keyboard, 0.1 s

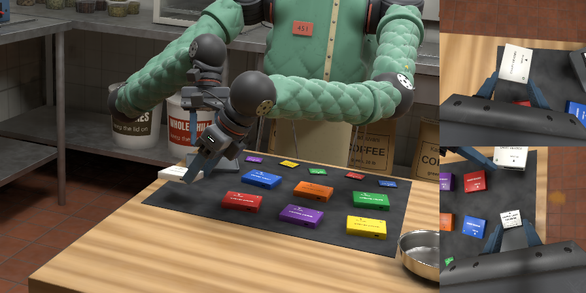R -3 462 1405, 3 89 -45, -99 9 12, 42. L -13 475 1225, -46 87 18, 48 7 88, 59. Camera 542, 2 32 95, 100 -7 0

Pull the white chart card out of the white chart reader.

R> d3 f4 w12 q2 j1 x10 L> a1 f10 s3 i2 e2 x10
